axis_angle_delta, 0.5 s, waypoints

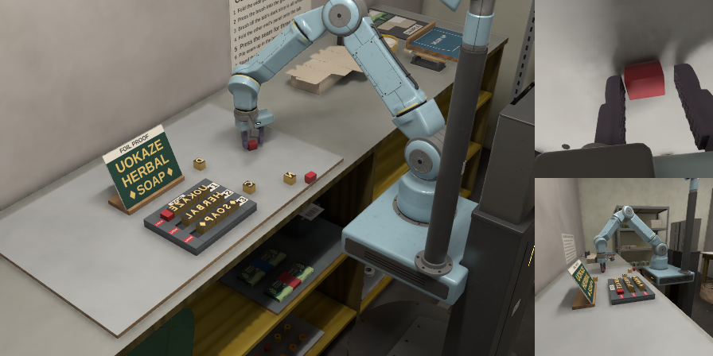R 571 119 36, 0 0 -100, -40 -92 0, 37. Camera -496 1366 1064, 51 -64 -57, -78 -62 0

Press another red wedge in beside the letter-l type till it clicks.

position: 0.0 0.0 0.0; gripper: 0.0
